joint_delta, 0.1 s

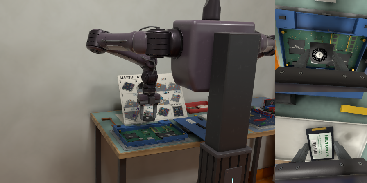R joints 85 67 -123 99 -53 -8 21, 395 -370 17, 0 0 -100, 99 15 0, 69. L joints 90 39 -114 123 -69 -13 -8, 338 134 102, 0 0 -100, 1 -100 0, 61. Torso joints 801. Base. Camera -911 690 570, 90 -36 -24, -36 -93 2

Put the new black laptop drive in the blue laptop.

R517515508521475499505490 L497514504506496497542490 B500500500
